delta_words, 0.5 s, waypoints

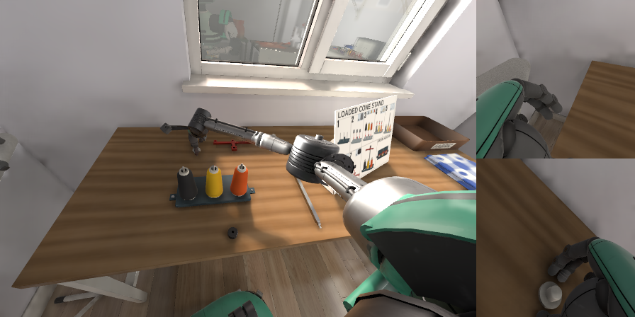R -143 460 524, -1 100 1, -32 -1 95, 45, tips 15 17 124, 24 76 125, 6 76 125, -10 41 66, -21 39 59. L -399 217 199, 29 88 38, 78 1 -63, 58, tips 15 -10 125, 24 -83 126, 6 -83 126, -10 -40 66, -22 -40 59. Base. Head -28 34. Camera 475, 6 69 72, 100 -9 0

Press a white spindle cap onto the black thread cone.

R up 5 close 25t500514501i500486500m500486500r500500500l500500500 L right 0 open 1t500501500i500500500m500500500r500500500l500500500 B500500500
